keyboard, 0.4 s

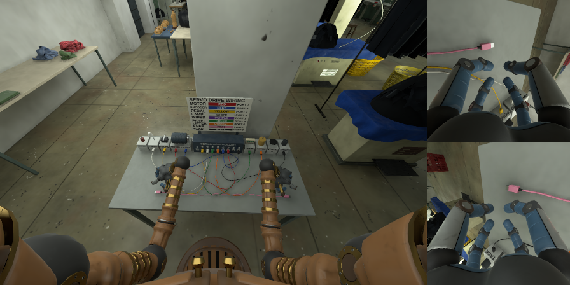R 465 883 392, 65 76 -2, -52 46 72, 39, tips 0 -29 179, 29 0 179, 0 30 179, -29 0 179. L -350 886 420, -64 76 2, -56 -46 -69, 39, tips 0 29 179, 29 0 178, 0 -30 179, -29 0 179. Base. Head 0 50. Camera 973, 0 77 64, 100 0 0

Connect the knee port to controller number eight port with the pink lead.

R> d10 f31 s43 q2 j1 L> a16 f30 s40 e1
